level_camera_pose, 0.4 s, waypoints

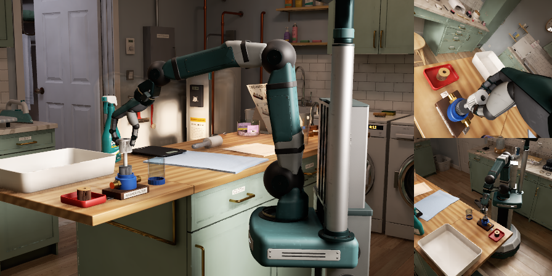R -251 259 1655, 0 100 0, -95 0 33, 31, tips 15 22 124, 21 68 125, 4 68 125. Base. Camera 425, 0 15 99, 100 0 0
R437565664500600500405500533031t500500500i500500500m500500500 B500500500

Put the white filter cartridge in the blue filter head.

R437574664500600500405501533016t504533489i499478492m501488495 B500500499
